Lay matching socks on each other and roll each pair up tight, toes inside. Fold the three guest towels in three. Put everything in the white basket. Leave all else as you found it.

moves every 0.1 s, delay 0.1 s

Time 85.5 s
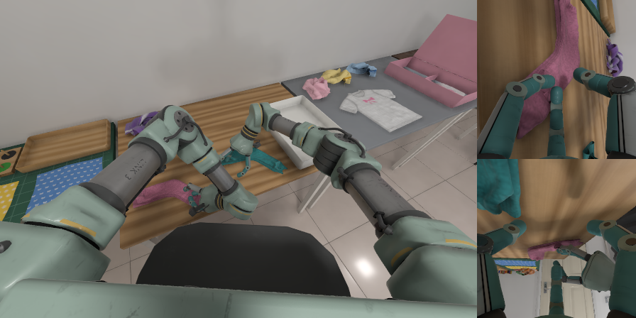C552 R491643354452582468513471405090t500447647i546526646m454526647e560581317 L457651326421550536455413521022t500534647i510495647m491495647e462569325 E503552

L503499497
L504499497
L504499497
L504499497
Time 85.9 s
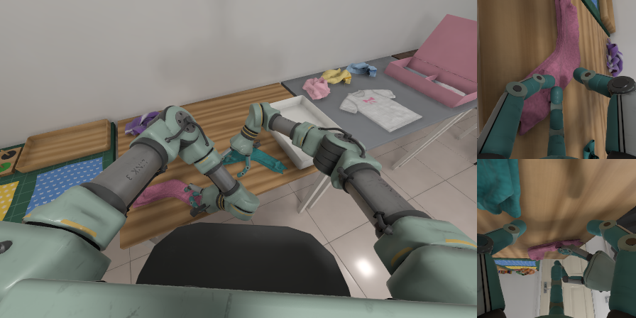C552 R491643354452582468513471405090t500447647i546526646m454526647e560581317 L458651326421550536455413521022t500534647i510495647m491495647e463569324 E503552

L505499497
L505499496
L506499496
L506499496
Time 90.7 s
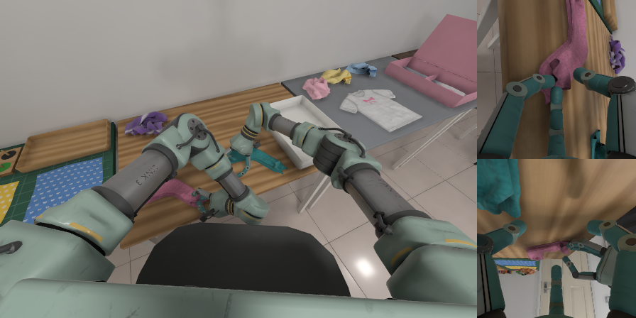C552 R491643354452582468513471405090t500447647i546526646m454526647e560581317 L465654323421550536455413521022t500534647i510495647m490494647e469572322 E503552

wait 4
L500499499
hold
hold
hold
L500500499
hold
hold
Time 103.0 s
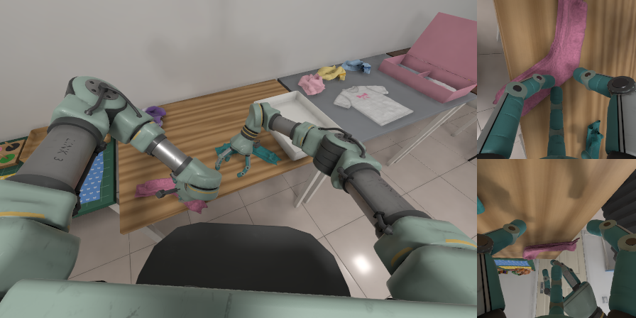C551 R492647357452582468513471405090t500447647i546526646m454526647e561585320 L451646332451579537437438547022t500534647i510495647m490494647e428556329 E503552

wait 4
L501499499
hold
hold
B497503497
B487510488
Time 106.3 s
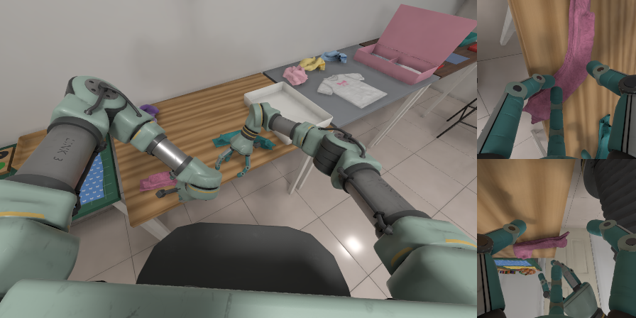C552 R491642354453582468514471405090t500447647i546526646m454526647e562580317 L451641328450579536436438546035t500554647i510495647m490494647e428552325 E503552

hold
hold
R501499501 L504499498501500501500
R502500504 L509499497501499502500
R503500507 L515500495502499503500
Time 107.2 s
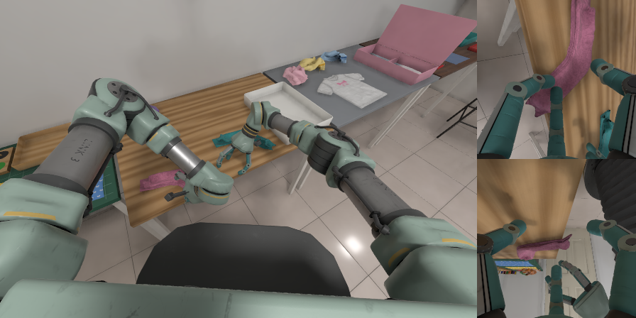C552 R492643357453582467514471405090t500447647i546526646m454526647e558579318 L457642327446575538438434544038t500558647i510495647m490494647e437554326 E503552

R504501510 L525503494504498506500
R503500507 L525504494504498506500
R502499505 L523504495504499506500
R502499502 L523505496504499505500
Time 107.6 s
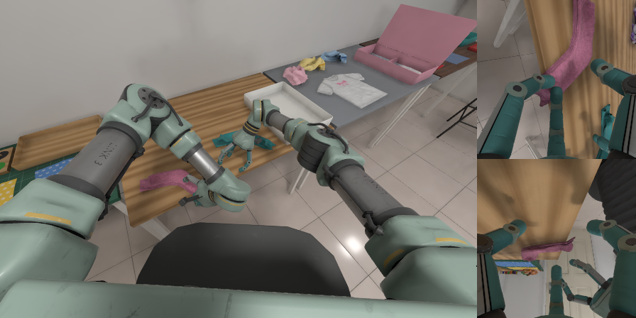C552 R493644361453582467514471405090t500447647i546526646m454526647e551578318 L464643326441570540442429539038t500558647i510495647m490494647e450557327 E503552

L522507496504499506500
L522511496504499505500
L522515497504500506500
L521518498504500505500
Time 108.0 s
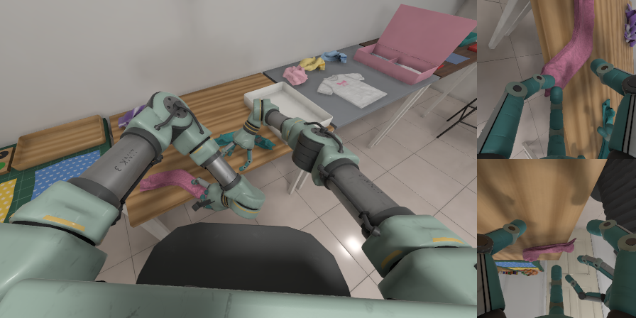C552 R494644363453582468514471405090t500447647i546526646m454526647e547577318 L471646325436565542446424536038t500558647i510495647m490494647e461561326 E503552

L518521498504500505500
L513522498504500505500
L508522499503500504500
L503522499
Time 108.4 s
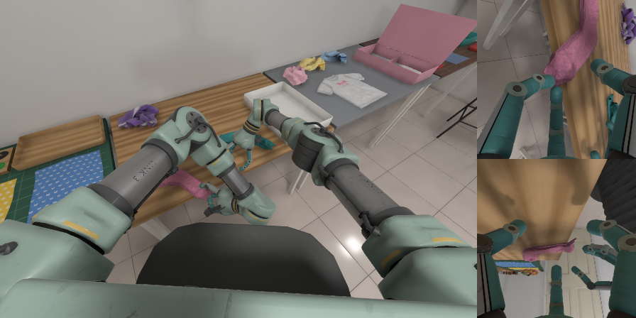C552 R493644363453582468514471405090t500447647i546526646m454526647e547577318 L476652325432559544451419532038t500558647i510495647m490494647e471567322 E503552

L500520500
L498518500
L497514501
L497509501
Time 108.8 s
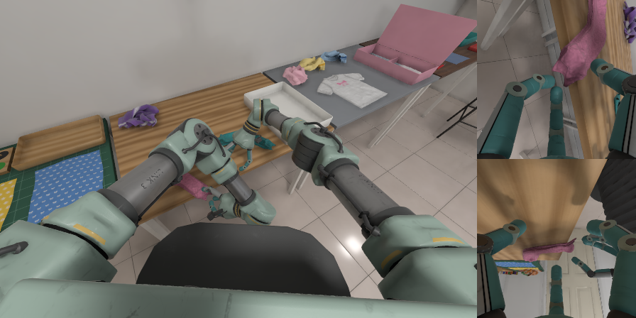C552 R493644363453582468514471405090t500447647i546526646m454526647e547577318 L476659325432558545452418532038t500558647i510495647m490494647e474574320 E503552

L496504502
L495502502
L493500503
L492500504
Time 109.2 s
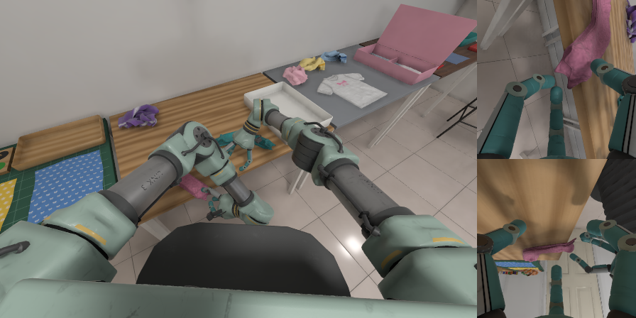C552 R493644363453582468514471405090t500447647i546526646m454526647e547577318 L475661326432558545452418532038t500558647i510495647m490494647e473575320 E503552

L491499505
L490499506
L490498506
L490497506
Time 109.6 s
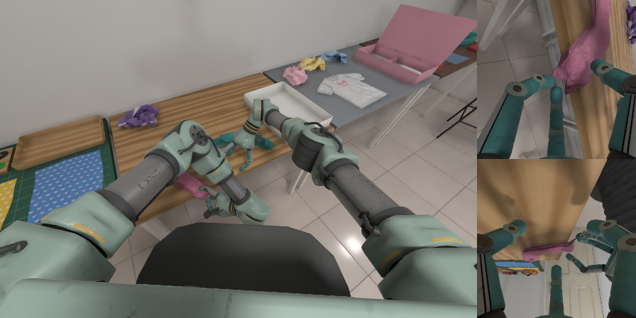C552 R493644363453582468514471405090t500447647i546526646m454526647e547577318 L473661327432558545452418532038t500558647i510495647m490494647e470575320 E503552

L490496505
L492495505
L494494503
L496492502
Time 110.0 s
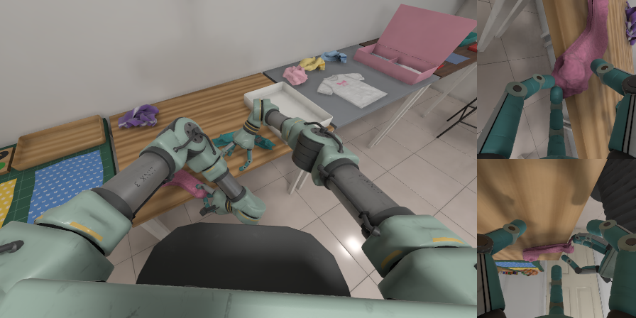C552 R493644363453582468514471405090t500447647i546526646m454526647e547577318 L470660329432558545452418532038t500558647i510495647m490494647e468574321 E503552

L497490501
L497488501
L497488501
L497488501
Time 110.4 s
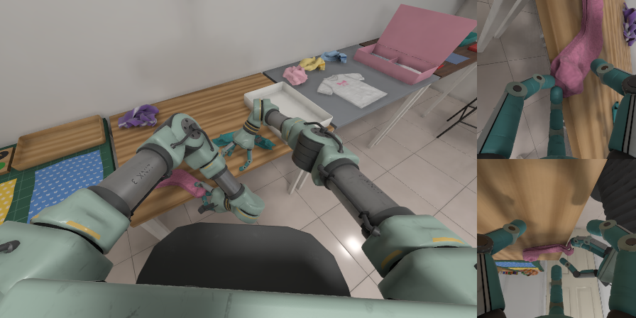C552 R494644363453582468514471405090t500447647i546526646m454526647e547577318 L469657330432558545452418532038t500558647i510495647m490494647e466572322 E503552

L497490501
L497491501
L497493501
hold
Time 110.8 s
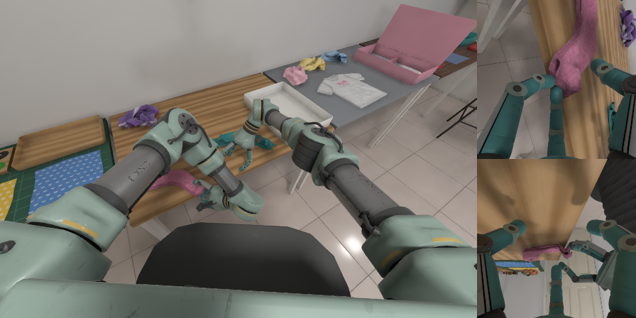C552 R494644363453582468514471405090t500447647i546526646m454526647e547577318 L468655331432558545452418532038t500558647i510495647m490494647e465569323 E503552

hold
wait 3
L500497499
L499495499
L499494500
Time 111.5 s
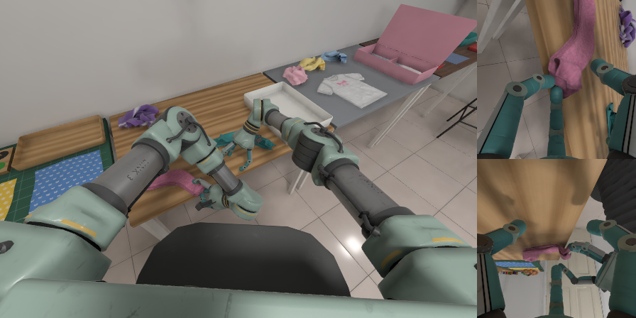C552 R494644363453582468514471405090t500447647i546526646m454526647e547577318 L468654331432558545452418532038t500558647i510495647m490494647e465568324 E503552

L499493500
L499493500
L498493500
L498494500
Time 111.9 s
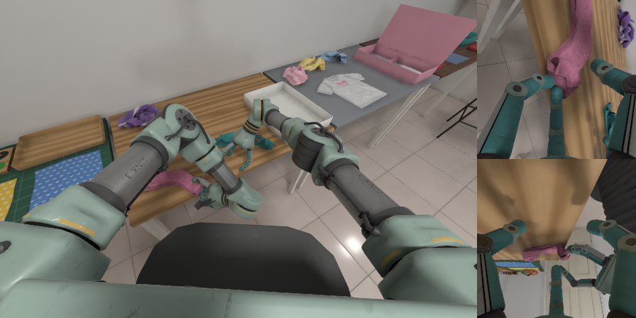C552 R494644363453582468514471405090t500447647i546526646m454526647e547577318 L467652331432558545452418532038t500558647i510495647m490494647e464567324 E503552

L497494501
L497494501
L497494501
hold
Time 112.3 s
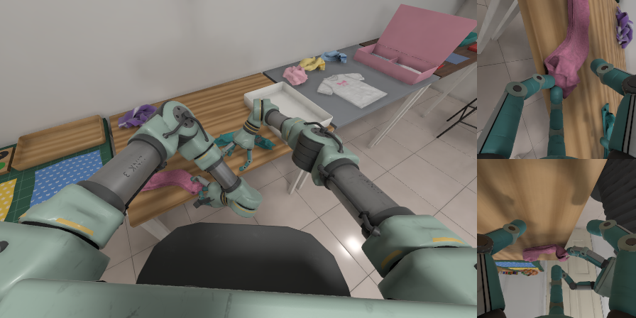C552 R494644363453582468514471405090t500447647i546526646m454526647e547577318 L467651332432558545452418532038t500558647i510495647m490494647e464565324 E503552

hold
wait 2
L502500498
L503501497
L503503497
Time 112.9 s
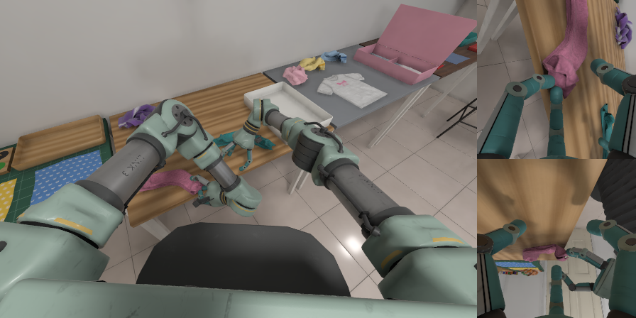C552 R494644363453582468514471405090t500447647i546526646m454526647e547577318 L466650332432558545452418532038t500558647i510495647m490494647e463565325 E503552

L502505497
L501506498
L500507499
L499505500
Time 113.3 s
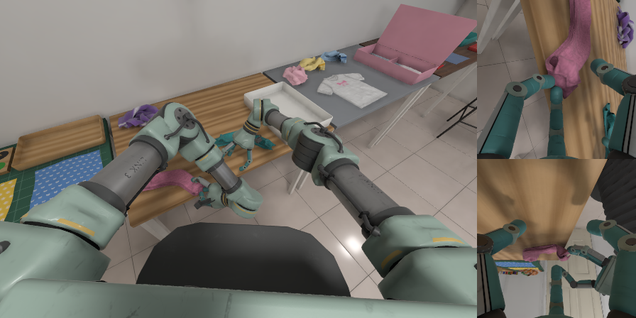C552 R493644363453582468514471405090t500447647i546526646m454526647e547577318 L467652331432558545452418532038t500558647i510495647m490494647e464566324 E503552

L498503500
L496501501
L495500502
L493500504
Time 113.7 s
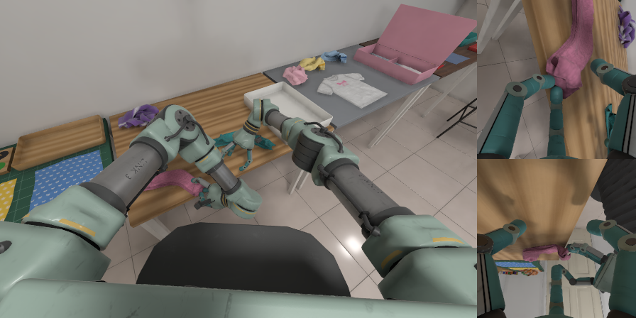C552 R494644363453582468514471405090t500447647i546526646m454526647e547577318 L466653332432558545452418532038t500558647i510495647m490494647e464567324 E503552

L492499504
L492499504
L494497503
L495495503
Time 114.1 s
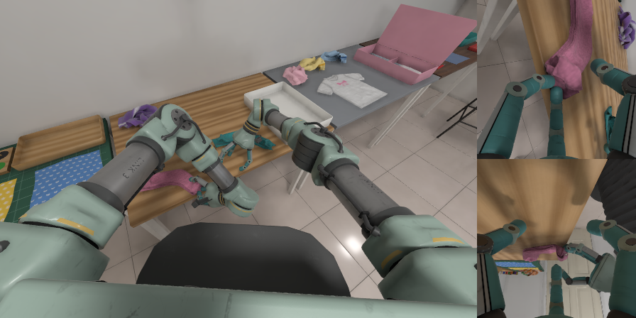C552 R494644363453582468514471405090t500447647i546526646m454526647e547577318 L464654333432558545452418532038t500558647i510495647m490494647e462567324 E503552

L496493502
L497492501
L498492500
L499491500
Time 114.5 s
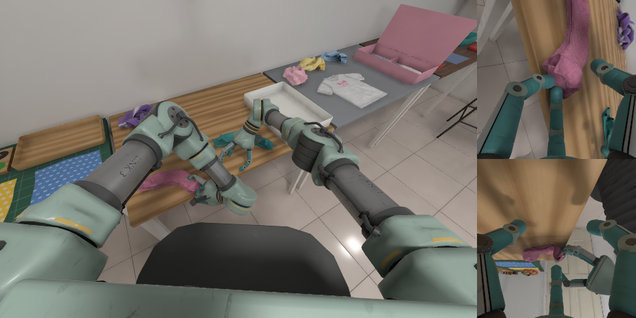C552 R494644363453582468514471405090t500447647i546526646m454526647e547577318 L463652334432558545452418532038t500558647i510495647m490494647e460566325 E503552

L499491500
hold
L500495499
hold
